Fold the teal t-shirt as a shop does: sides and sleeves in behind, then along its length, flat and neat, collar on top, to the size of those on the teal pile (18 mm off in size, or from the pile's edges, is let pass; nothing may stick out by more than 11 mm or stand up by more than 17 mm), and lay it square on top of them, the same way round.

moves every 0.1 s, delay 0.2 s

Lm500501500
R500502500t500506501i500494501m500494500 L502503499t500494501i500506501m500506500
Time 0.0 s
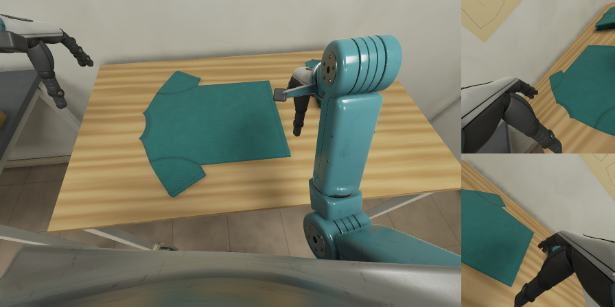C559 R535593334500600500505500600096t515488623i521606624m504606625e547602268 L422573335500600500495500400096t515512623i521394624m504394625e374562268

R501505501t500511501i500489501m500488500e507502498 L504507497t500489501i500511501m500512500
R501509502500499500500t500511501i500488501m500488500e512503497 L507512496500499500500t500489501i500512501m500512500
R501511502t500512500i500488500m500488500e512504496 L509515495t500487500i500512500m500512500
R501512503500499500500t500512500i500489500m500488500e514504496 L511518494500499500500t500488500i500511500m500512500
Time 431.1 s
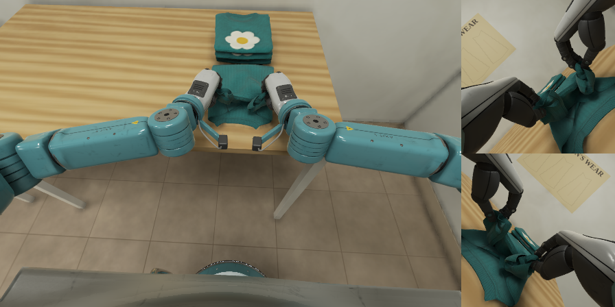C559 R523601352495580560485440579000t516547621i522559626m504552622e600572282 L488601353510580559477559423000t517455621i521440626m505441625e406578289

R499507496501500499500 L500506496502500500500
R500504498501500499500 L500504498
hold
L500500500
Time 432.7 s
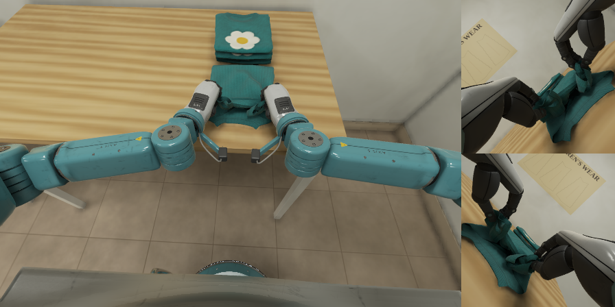C559 R523605349496578563485438577000t516547621i522559626m504552622e599575280 L488605351510578562477562425000t517455621i521440626m505441625e405581286

R500505497e499502499 L499505496502500500500
R500505496502501500500e499501500 L500505496
R500505495e499503498 L500505495502499500500
R499505494502500500500 L500504494
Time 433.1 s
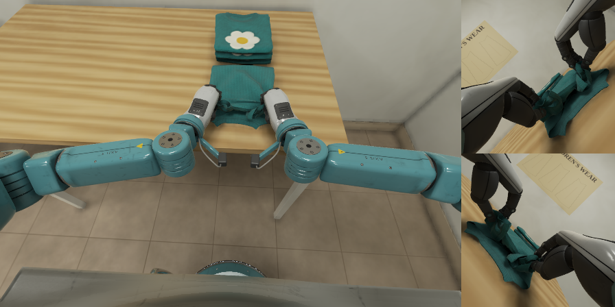C559 R523607348496576564486436575000t516547621i522559626m504552622e599576279 L488607350511576564478564427000t517455621i521439626m505441625e405582285

R499504493 L500504493502500500500
R500504492501500500500 L500504493
R500502492501500500500 L499503492e498501498
R500502492501500500500 L499502491501500499500e498500498
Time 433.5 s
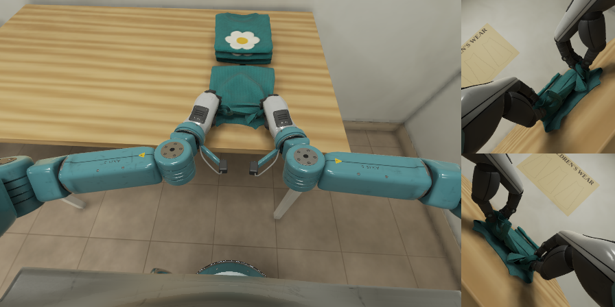C559 R522609346496575566486434574000t516547621i522560626m504552622e599578278 L488609348510575565478566428000t517455621i521439626m505441625e405584283

R500501492501500500500 L500501492
R499501492501500500500 L500501492501500500500
R499500493 L500500493
R499500494501500500500 L499500493
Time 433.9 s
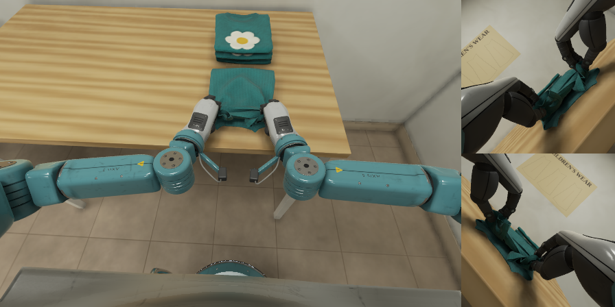C559 R523610342496574567486433573000t516547621i522560626m504552622e599580276 L488610344511574566479567429000t517455621i521439626m505441625e404585282

R500500494 L499500494501500500500
R500501494 L500500495
R500501495 L500500496
R500500497 L500501496
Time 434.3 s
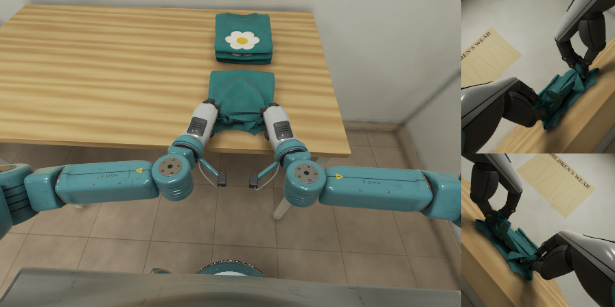C559 R522610339496573568486432572000t516547621i522560626m504552622e600581275 L487610341511573567478568430000t517455621i521439626m505441625e404586280

R500500498
hold
R500500500
hold
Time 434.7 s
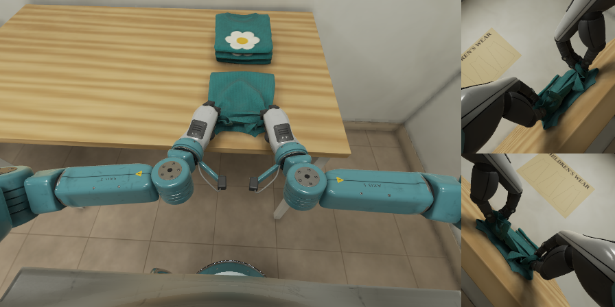C559 R522610338496573568486432572000t516547621i522560626m504552622e600581274 L487610340511573567478568430000t517455621i521439626m505441625e404587280

hold
R500500499501500500500 L500500499
R500500497 L500500497
R500500496 L500500496501500500500
R500500495 L500500495
R500500495 L499500495
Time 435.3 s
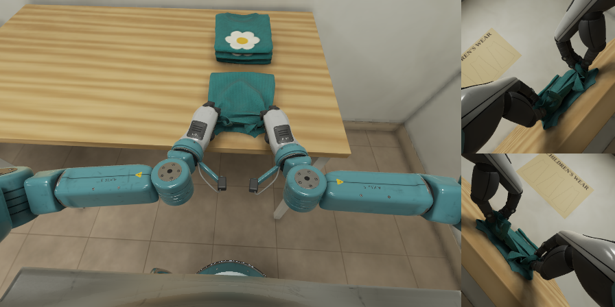C559 R522610337496572569486431571000t516547621i522560626m504552623e600581274 L487610339511573568478568430000t517455621i521439626m505441625e404587280

R500501494501500499500e500500501 L499500494
R500501493 L500500493501500500500
R499500493 L500500493
R500500492501500500500 L499500493501500500500
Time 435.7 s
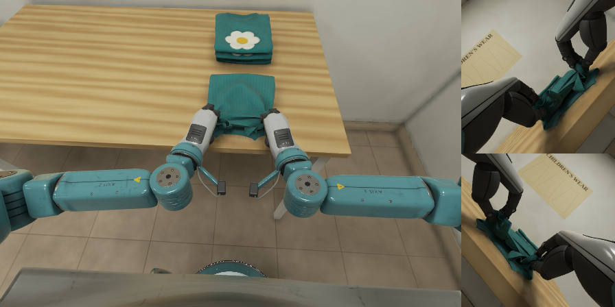C559 R522610335496572569485431571000t516547621i522560626m504552623e600582274 L487610337511572568478569431000t517455621i521439626m505441625e403587278

R500500492 L499500492
R500500492 L500500491501500500500
R500500492501500500500 L500501491e500501499
R499500491 L499501491501500500500
